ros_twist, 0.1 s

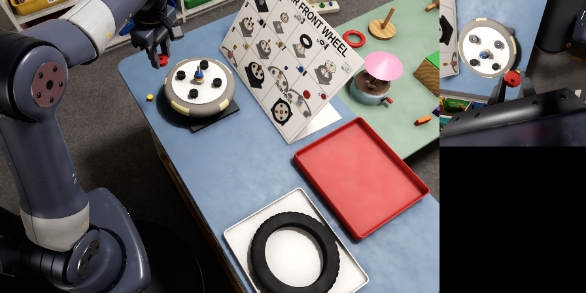R 423 308 219, 0 0 -100, -88 -48 0, 33. Base. Camera 249 -266 843, 24 41 -88, 86 -51 0

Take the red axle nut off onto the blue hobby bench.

twist: {linear: {x: -0.076, y: 0.008, z: -0.122}, angular: {x: -0.01, y: -0.03, z: -1.71}}
gripper: {position: 0.001}
cmd_vel: {linear: {x: 0.000, y: 0.000}, angular: {z: 0.00}}
